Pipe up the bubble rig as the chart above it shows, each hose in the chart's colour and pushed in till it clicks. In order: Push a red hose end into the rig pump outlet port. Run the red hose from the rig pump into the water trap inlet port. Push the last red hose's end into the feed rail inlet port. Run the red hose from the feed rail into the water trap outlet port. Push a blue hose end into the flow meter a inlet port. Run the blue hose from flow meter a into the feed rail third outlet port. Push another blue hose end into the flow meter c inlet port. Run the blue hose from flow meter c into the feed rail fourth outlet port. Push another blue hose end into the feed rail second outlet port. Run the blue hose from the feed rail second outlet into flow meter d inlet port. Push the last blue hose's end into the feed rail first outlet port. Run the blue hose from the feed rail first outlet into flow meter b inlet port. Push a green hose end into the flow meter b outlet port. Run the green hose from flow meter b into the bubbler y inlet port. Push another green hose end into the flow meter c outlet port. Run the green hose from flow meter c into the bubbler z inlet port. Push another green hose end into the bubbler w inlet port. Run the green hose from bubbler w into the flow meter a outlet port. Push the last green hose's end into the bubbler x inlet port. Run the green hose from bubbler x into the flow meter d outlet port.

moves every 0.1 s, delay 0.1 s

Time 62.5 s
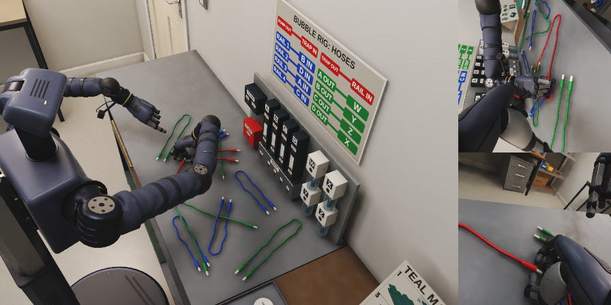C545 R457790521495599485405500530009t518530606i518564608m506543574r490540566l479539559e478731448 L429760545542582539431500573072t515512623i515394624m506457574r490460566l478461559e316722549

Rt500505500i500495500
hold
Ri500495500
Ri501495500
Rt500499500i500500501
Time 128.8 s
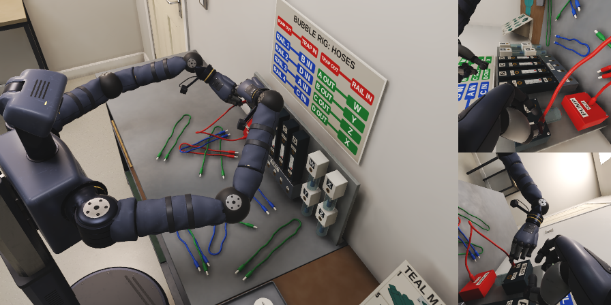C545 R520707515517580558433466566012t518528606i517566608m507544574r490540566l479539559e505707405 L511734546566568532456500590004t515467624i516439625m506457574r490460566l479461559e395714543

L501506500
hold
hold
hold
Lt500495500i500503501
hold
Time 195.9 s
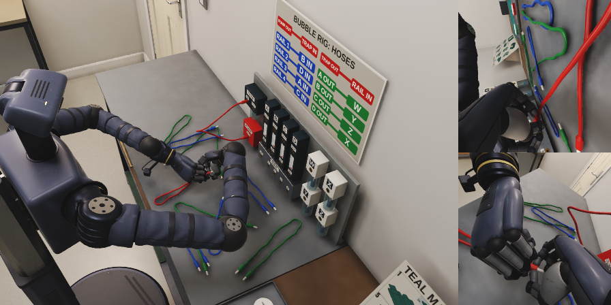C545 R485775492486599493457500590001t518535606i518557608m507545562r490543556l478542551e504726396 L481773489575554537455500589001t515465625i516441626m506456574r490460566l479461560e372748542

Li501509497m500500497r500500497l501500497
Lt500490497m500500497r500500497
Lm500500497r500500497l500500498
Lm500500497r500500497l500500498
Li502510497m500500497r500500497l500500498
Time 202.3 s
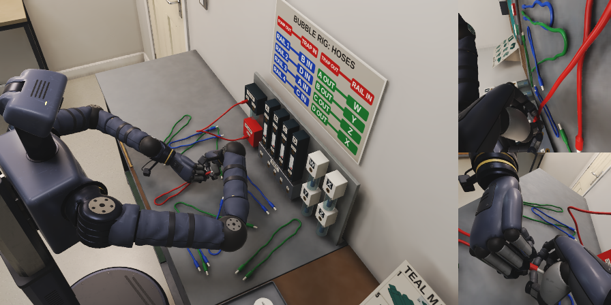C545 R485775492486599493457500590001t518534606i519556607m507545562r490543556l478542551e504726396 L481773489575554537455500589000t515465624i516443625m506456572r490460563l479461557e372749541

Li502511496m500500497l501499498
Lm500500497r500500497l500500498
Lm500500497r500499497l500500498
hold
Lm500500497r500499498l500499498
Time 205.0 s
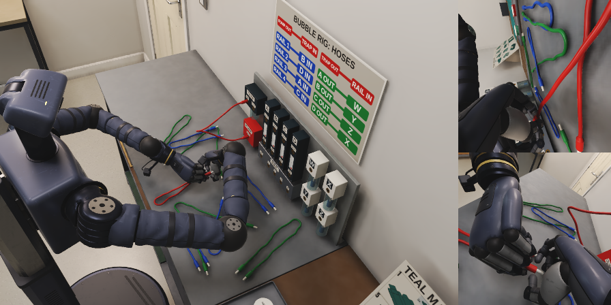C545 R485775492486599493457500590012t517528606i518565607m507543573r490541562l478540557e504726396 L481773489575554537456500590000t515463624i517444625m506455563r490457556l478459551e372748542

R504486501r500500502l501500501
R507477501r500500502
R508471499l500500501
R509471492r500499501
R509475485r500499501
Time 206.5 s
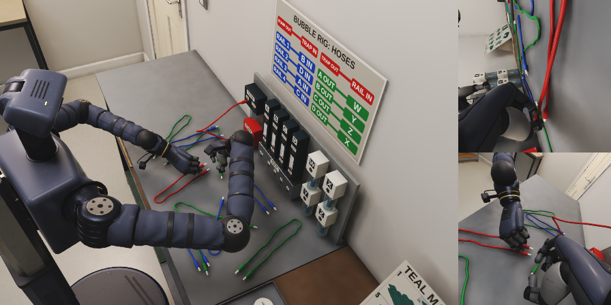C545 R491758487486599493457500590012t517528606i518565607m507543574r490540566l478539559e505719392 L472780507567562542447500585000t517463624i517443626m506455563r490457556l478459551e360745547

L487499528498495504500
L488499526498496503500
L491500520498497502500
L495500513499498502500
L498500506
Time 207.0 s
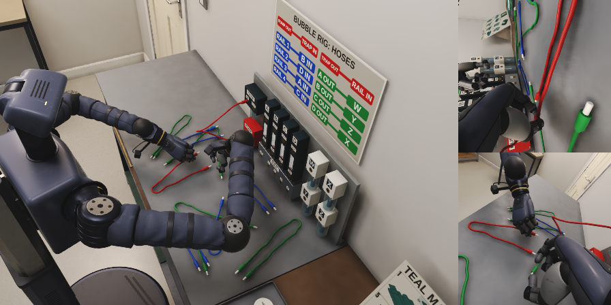C545 R491758487486599493457500590012t517528606i518565607m507543574r490540566l478539559e505719392 L466780521559567544440501580000t517463624i517443626m506455563r490457556l478459551e351739551

R500500500
L500500500500499500500
hold
hold
R499504506
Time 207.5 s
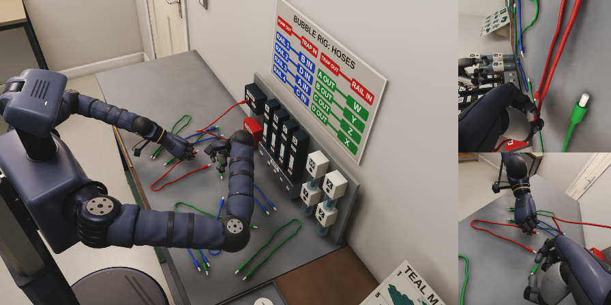C545 R491758487486599493457500590012t517528606i518565607m507543574r490540566l478539559e505719392 L465780523558568545438500579000t517463624i517443626m506455563r490457556l478459551e351738551

R498509513500499500500
R496514520e499502520
R495517525500499500500
R494520530500498500500
R493523532500498500500
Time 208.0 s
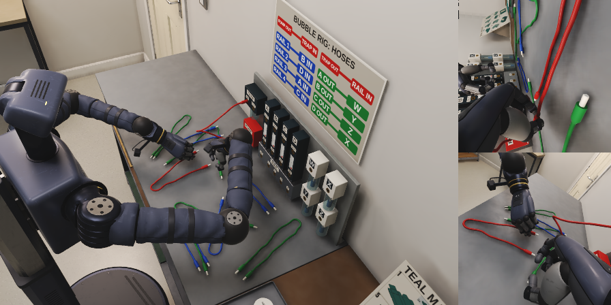C545 R490763495486599492455501590012t517528606i518565607m507543574r490540566l478539559e505721399 L465780523558568545438500579000t517463624i517443626m506455563r490457556l478459551e351738551

R493524533501498500500
R494522533 Lt503475489i505528486
R495519529500499499500
R496516523500499499500
R497511516
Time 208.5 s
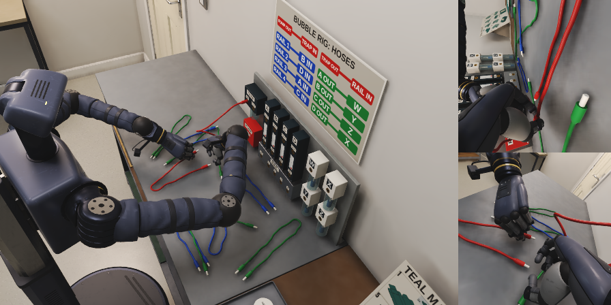C545 R486776513486599492452501588012t517528606i518565607m507543574r490540566l478539559e498728420 L465780523558568545438500579000t517463624i516444625m506455563r490457556l478459551e351738551

R498507510501499500500
hold
hold
R500500500
Lt502474488
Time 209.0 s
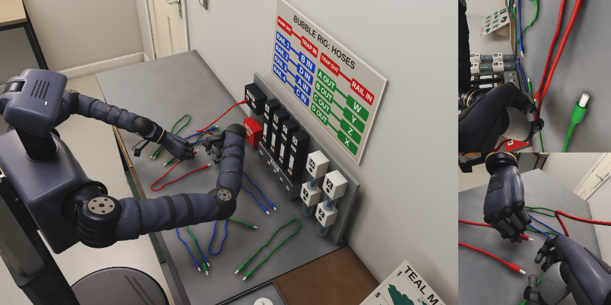C545 R485779517486599492451500587012t517528606i518565607m507543574r490540566l478539559e497729423 L465780523558568545438500579000t517463624i516444625m506455563r490457556l478459551e351738551

Rt500501500
R497504498t500504499i500497499m500500499r500500499
R493509497t501502500i500499500m499500500r499500500
R490516495500501500500t501504499i501496499m500500499r500500499l501500499
R488519495t500499501i500501501m500500501r500500501l501500500e500507494
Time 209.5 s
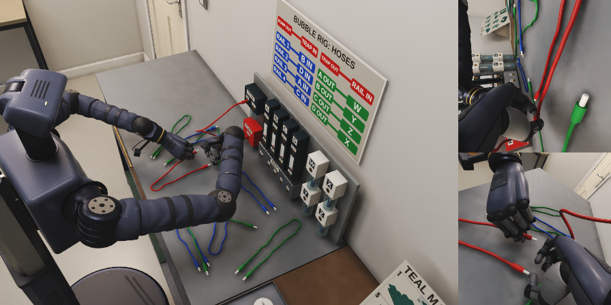C545 R484781516486599492451500587008t518530606i518564607m506543574r490540566l478539559e497730422 L465780523558568545438500579000t516463624i516444625m506455563r490457556l478459551e351738551

R492519496
R497517498i499501501
R499512499
R500506499
R500502500m500500499
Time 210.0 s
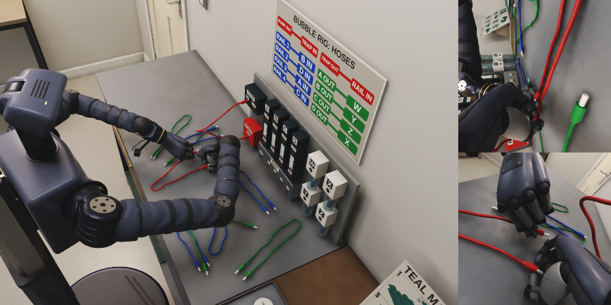C545 R481790515486599493452500588009t517530607i518564608m506543575r490540566l479539559e496734420 L465781523558568545438500579000t516463624i516444625m506455563r490457556l478459551e351738551

Lt501475489
hold
L500500500
Rt500504500i500496500
Rt500505500i501495500
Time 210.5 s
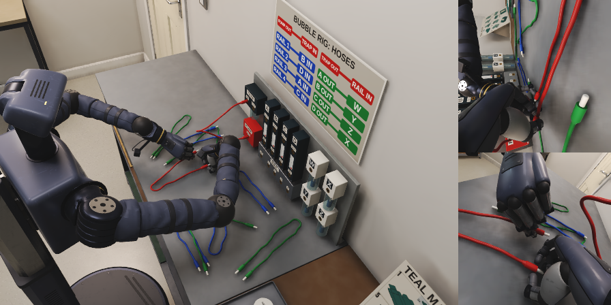C545 R481790515486599493452500588008t517530606i518563608m506543574r490540566l479539559e496734420 L465780523558568545439500579000t516463624i516444625m506455563r490457556l478459551e351738551

Ri501495500
Ri501495500
Rt500502500i500495500
Rt500499499i500499499r500500499
Rt500501498i500498498m500500498r500500498l500500499
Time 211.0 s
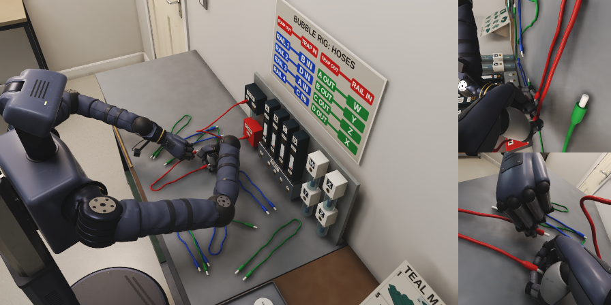C545 R481790515486599493452500588002t517534607i518557608m506543574r490540566l479539559e496734420 L465780523558568545438500579000t516463624i516444625m506455563r490457556l478459551e351738551

Rt501504497i501496497m500500497r500500497l500500497
R500501499m500500497r500500497
Rt501505499i501495499m500500497r500500497l501500497
Rt500504499m500500497r500500497
R500500500m500500497r500500497l500500498
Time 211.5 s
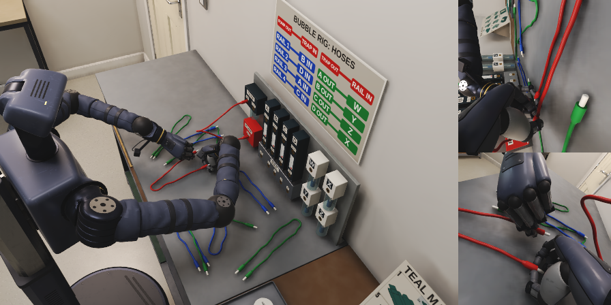C545 R481790515486599493452500588000t518534605i519557607m506543570r490540562l479540556e496734420 L465780523558568545438500579000t516463624i516444625m506455563r490457556l478459551e351738551

R500500500t500505498m500500497r500500497l500500498
hold
R500499500i501495498m500500497r500501497l500501498
R500494500
R500487500
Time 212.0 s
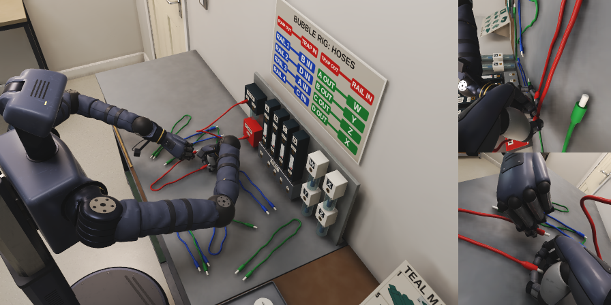C545 R481790515486599492452500588000t517534606i519556608m507543565r490540558l479540553e496734420 L465780523558568545438500579000t516463624i516444625m506455563r490457556l478459551e351738551

R500483500t501503499i500496498m500501498r500501499l500501499
R500483500t501501499i500498499m500501500r499502500
R500488500i500498499m500501502r499501501l500500501
Rt500502499m500500503r500500502
Rl501499502
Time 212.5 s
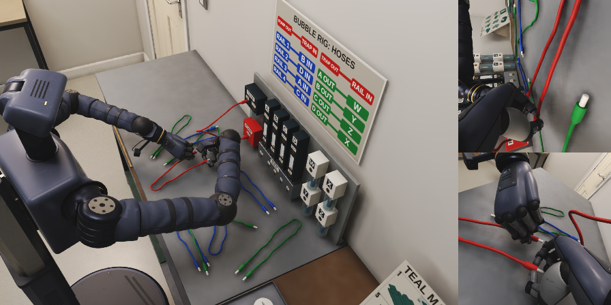C545 R481783515486599493452500588002t518534606i519557608m507544565r490542558l478541552e497731420 L465780523558568545438500579000t515463624i516444625m506455563r490457556l478459551e351738551

hold
R500500499t500503499i500496498m500500501r500500501 L500499499
R504499495499501500500t500505498i501494497m499500500 L501494497500501500500
R509498490498502499500t500506497i501493496m500500498r500501498l500501499 L503487494500502500500
R515496483498504498500t501508497l500501498 L505479489500502500500
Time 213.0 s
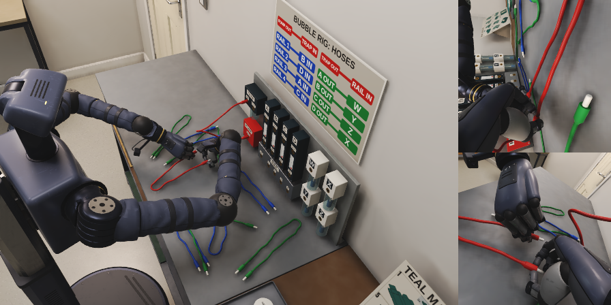C545 R482783513486599492453501588001t518534606i519556608m506544566r490541559l479540554e497731419 L465779522558568545439500579000t515463624i516444625m506455563r490457556l478459551e351738551

R520495477497506498500i501493497m500501498e510489479 L507472486500503500500
R525493473496507499500m500501498r499501498l500501498 L508467483500504500500
R527493471496507499500 L509465482500504500500e518481504
R527494470495507498500 L512465480500504500500
R527493470495507498500 L515467481500504500500
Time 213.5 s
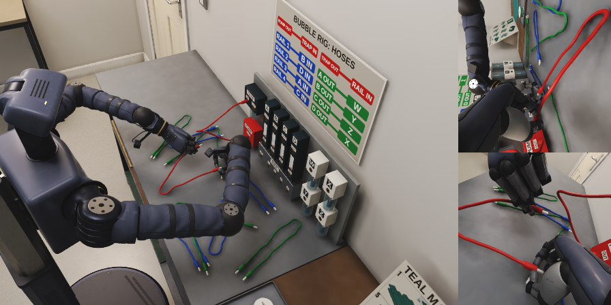C545 R494780500488598487463508593001t518535606i519556608m506545563r490543556l478542551e502726408 L470763514561568541444500583000t515463624i516444625m506455563r490457556l478459551e358731553

R527493470495507499500 L521473480500505500500
R528493470495507499500 L527479480500506500500
R528494470495507499500 L533489482500506500500
R528494470495507499500 L536500486500506500500
R527493470495508499500e502490479 L537510493499505500500
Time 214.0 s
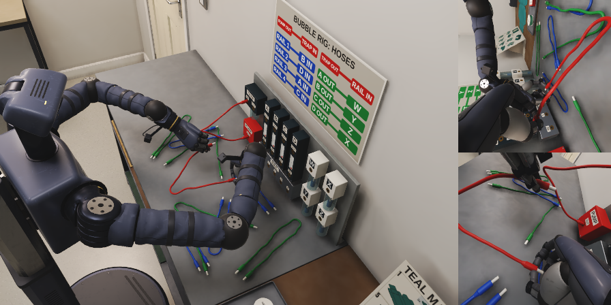C545 R509776484488597480476517596001t518535606i519556608m506545563r490543556l478542551e505722395 L484752504565568535453500588000t515463624i516444625m506455563r490457556l478459551e374724551

R527493471495507499500e502488482 L537515501500503500500
R525494473495506499500 L535519508
R521495477496505499500 L532523511
R515496483497504499500 L531525513
R510497489498503500500 L530524514
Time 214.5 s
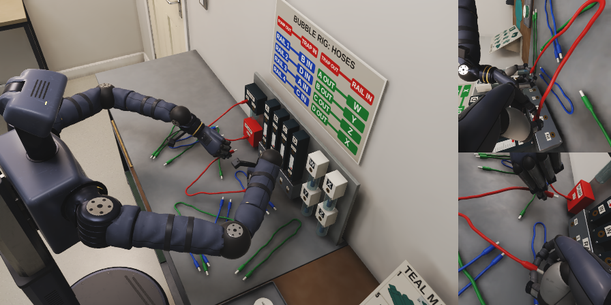C545 R522773469488596474488525596001t518535606i519556608m506545563r490543556l478542551e505718386 L503762506565568532456500590000t515463624i516444625m506455563r490457556l478459551e389726544

R505498495 L529525515
L529525515
L526523513
L522521510
R499500500 L515515508
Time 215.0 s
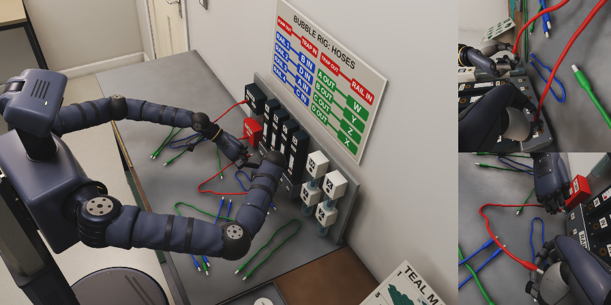C545 R524772467487595473490526596001t518535607i519556608m506545563r490543556l478542551e505717385 L518775513565569532456500590000t515463624i516444625m506455563r490457556l478459551e400732534

L509511505
hold
hold
L500500500
hold
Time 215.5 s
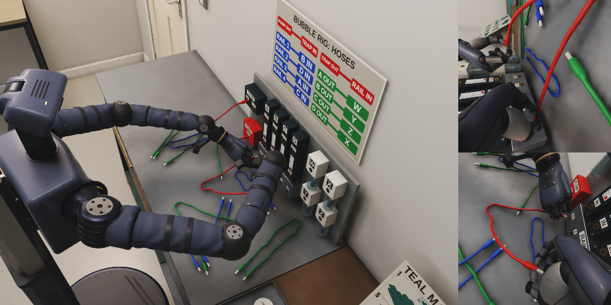C545 R524772467487595473490526596001t518535607i519556608m506545563r490543556l478542551e505717385 L522779515566568532456500590000t515463624i516444625m506455563r490457556l478459551e403735529

hold
L503502500
L505504501
L506503502
L506501503
